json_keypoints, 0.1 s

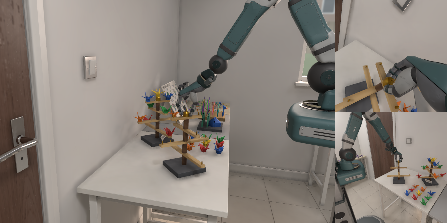R 539 54 254, 1 3 -100, 100 4 1, 19, tips 13 29 124, 23 63 125, 6 64 124. Base. Camera 109 1005 506, 47 -85 -23, -87 -49 3
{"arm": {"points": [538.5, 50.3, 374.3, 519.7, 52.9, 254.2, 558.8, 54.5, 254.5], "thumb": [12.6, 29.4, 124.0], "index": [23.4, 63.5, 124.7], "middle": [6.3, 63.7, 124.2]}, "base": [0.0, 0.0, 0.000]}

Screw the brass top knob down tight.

{"arm": {"points": [537.4, 35.2, 371.1, 527.8, 53.9, 252.3, 551.8, 50.9, 252.4], "thumb": [20.1, 55.4, 114.9], "index": [21.7, 53.6, 121.6], "middle": [5.8, 53.1, 120.1]}}
